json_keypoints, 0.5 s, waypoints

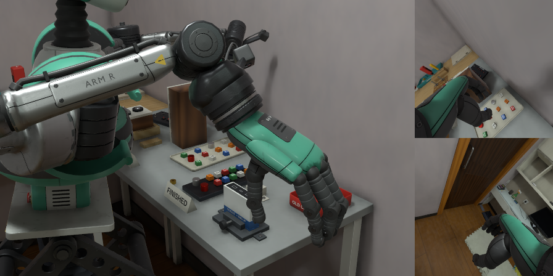R 261 -479 343, 1 -1 -100, 77 -63 1, 60, tips 15 9 124, 21 84 125, 4 84 125, -12 85 122, -27 87 109. L 480 422 219, 10 2 -99, 17 -99 0, 28, tips 15 -25 124, 24 -69 125, 6 -68 125, -10 -40 66, -21 -39 59. Base. Camera 50 -907 645, 24 89 -39, 96 -27 -3
{"right": {"points": [260.6, -477.1, 463.1, 230.5, -453.5, 342.5, 292.4, -504.1, 343.7], "thumb": [15.2, 9.4, 124.2], "index": [21.0, 84.2, 125.4], "middle": [4.1, 84.5, 125.3], "ring": [-12.4, 85.1, 121.7], "little": [-27.4, 86.5, 109.4]}, "left": {"points": [467.6, 419.7, 338.1, 483.8, 398.4, 218.6, 475.6, 445.8, 218.8], "thumb": [14.6, -25.2, 124.2], "index": [23.8, -68.5, 125.4], "middle": [6.1, -68.3, 125.1], "ring": [-9.7, -40.3, 66.0], "little": [-21.5, -38.9, 59.4]}, "base": [0.0, 0.0, 0.000]}

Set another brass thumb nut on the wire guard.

{"right": {"points": [260.3, -477.1, 463.0, 230.1, -453.3, 342.4, 292.4, -504.2, 343.6], "thumb": [15.2, 8.8, 124.4], "index": [21.0, 84.6, 125.5], "middle": [4.1, 84.7, 125.3], "ring": [-12.4, 84.9, 121.7], "little": [-27.4, 86.6, 109.4]}, "left": {"points": [577.0, 262.5, 337.2, 589.1, 236.2, 218.3, 596.8, 283.4, 218.3], "thumb": [14.7, -25.1, 124.2], "ring": [-9.8, -40.5, 65.3], "little": [-20.8, -39.0, 58.7]}, "base": [0.0, -0.2, 0.000]}
